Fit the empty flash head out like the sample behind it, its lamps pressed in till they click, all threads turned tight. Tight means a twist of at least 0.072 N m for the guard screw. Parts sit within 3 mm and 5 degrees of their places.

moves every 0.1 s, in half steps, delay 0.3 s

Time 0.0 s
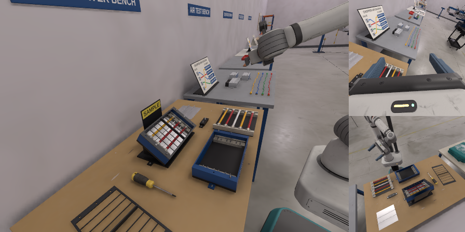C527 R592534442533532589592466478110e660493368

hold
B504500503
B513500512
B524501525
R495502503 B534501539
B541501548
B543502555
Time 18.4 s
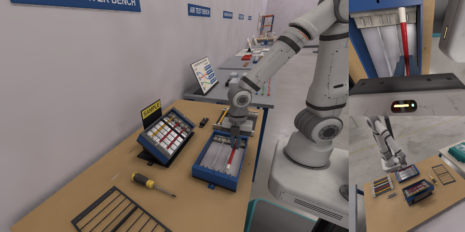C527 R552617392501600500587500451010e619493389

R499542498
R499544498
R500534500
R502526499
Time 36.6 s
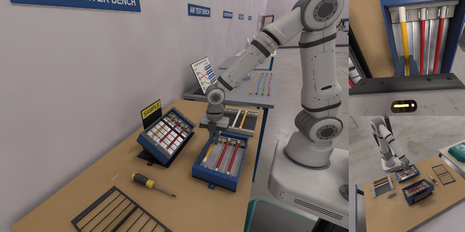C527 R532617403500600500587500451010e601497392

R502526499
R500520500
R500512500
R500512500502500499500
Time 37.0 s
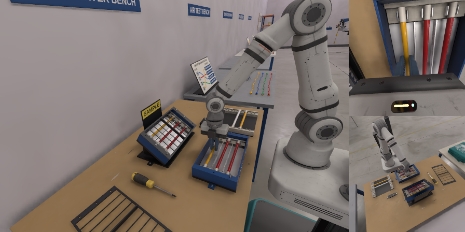C527 R533626403500600500587500451010e595499393

hold
hold
R500504500
R500498500
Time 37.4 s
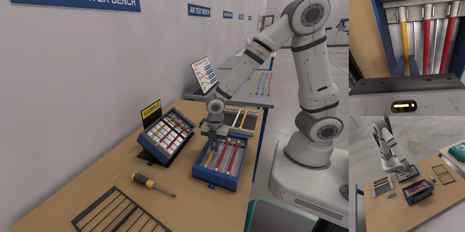C527 R533627403500600500587500451010e594499393

R500496500
hold
hold
R500498500
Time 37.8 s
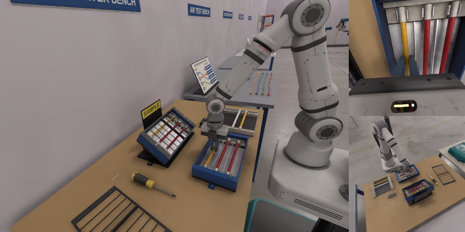C527 R533627403500600500587500451010e594499393

R500500500500500500510
R500500500500500500509
hold
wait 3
R500468500
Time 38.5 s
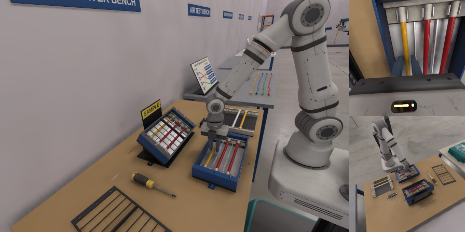C527 R533627403500600500587500451019e594499393

R496436495500500500511
R477424480497500504500
R453430462494502505500
R433452448489504505500
R421470436486504509500
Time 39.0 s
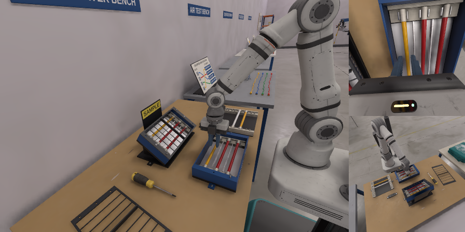C527 R532618402499600500587500451019e599497392

R415482432485504511500
R414482430485504511500
R415480432485504510500
R415480432485506510500
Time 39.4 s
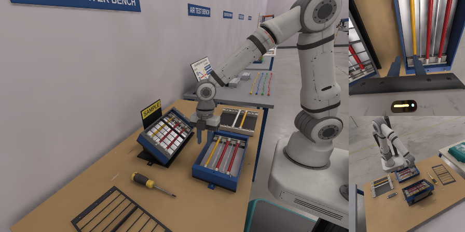C527 R516608390494599492586501449030e598497390

R414482430485506511500
R414482430485504511500
R415480432485504510500
R415480432485504510500
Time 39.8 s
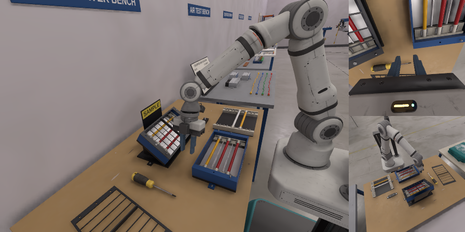C527 R498604375486597482584502445030e589501388

R414480430485504511500
R414480430487504510500
R413480433486504509500
R415480432485504510500
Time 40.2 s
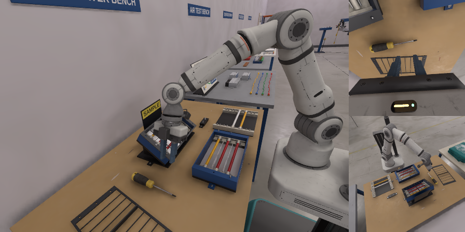C527 R479599360479594472582502443030e578507384

R418482435485504510500
R425482440486504509500
R438486454488504508500
R456490468492504506500
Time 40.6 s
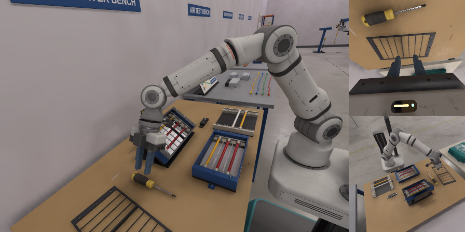C527 R461595345472589464581501441030e567515379

R478494482
hold
hold
R501498502
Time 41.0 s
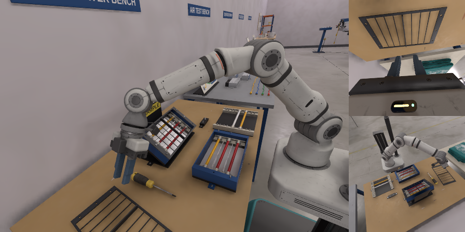C527 R449592336467585458579500439030e558523376

hold
hold
R500504500
R500514500e500516500
R500530500e500532500
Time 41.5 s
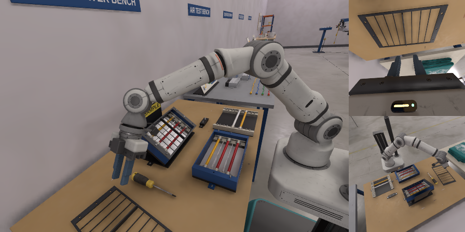C527 R449592336467585458579500438030e558524375

R500544500e500542500
R500552500e498544501
R500550500e498544501
R500542500e500542500
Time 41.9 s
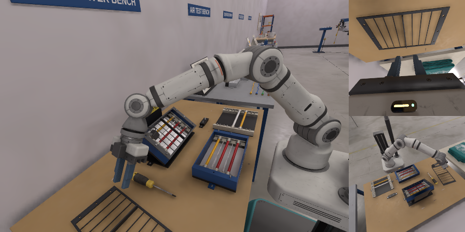C527 R449597336467585458579500438030e558527375

R501538502e501540502
R500538500e501540502
R500538500e500540500
R502538499e500540500
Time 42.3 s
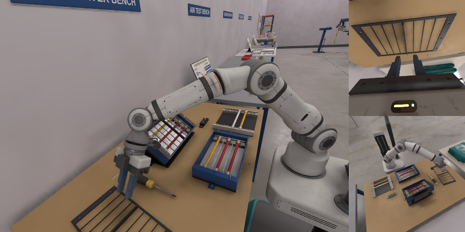C527 R449607336467585458579500438030e558537375

R502530499e503538501
R500516500e503526501
hold
hold
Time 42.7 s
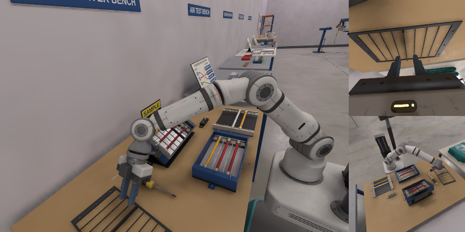C527 R449616336467585458579500438030e558546375

hold
hold
R489518485
R476538472
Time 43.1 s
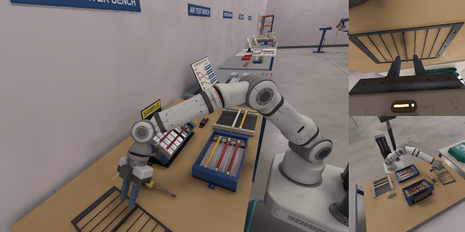C527 R449617336467585458579500438030e558549375

R467552463
R468552464
R478544473
R488536484
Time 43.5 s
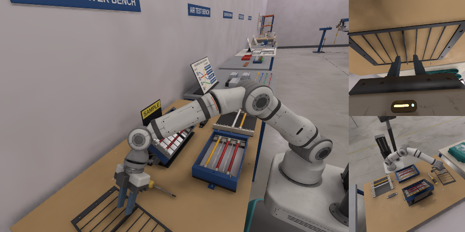C527 R445622332467585458579500439030e555552374

R496518495498500501500
hold
hold
hold
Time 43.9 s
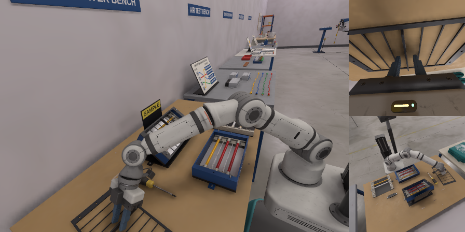C527 R441631327467585458579500439030e549561370

R500500500500500500470
hold
hold
hold
hold
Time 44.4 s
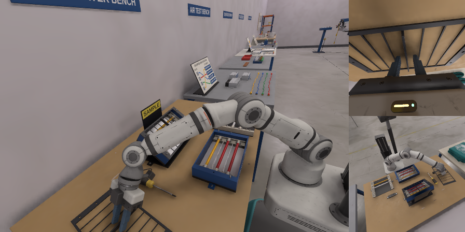C527 R441631327467584457579500439030e549561370

hold
hold
hold
R500468500
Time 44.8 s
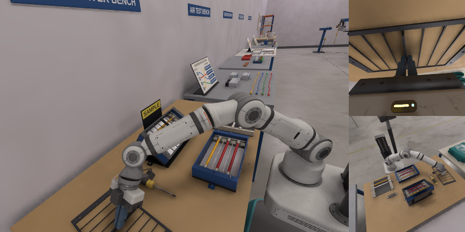C527 R441631327467584458579500439004e549561370

R503436501
R512410506502504499500
R528408513501508497500
R553422523502516495500
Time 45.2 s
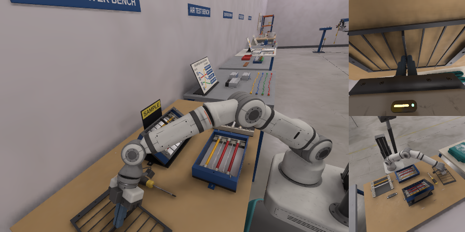C527 R441627327467584458579500439004e549561370

R576442535506524493500
R590460539506528493500
R593468542505530491500
R593472542505530491500
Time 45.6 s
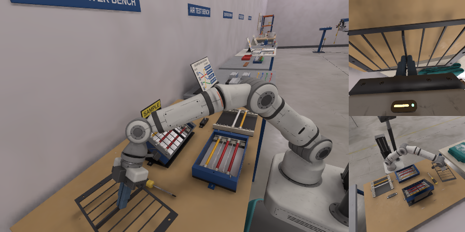C527 R449610331466586462573499431004e557550372

R593474542506530493500
R594474544505532496500
R595474546505532496500
R593478547505532496500
